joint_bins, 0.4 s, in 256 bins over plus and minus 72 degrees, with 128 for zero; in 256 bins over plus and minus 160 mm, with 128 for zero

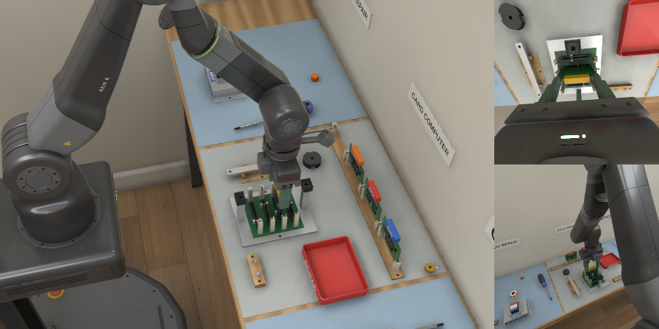R joints -2 42 98 0 40 2, 505 -48 90, 0 0 -100, 1 -100 0, 64. Torso joints 486. Base. Camera 255 -790 1121, 15 62 -77, 97 -24 0

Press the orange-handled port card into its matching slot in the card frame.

126 124 122 128 136 130 148 128 128 128 128
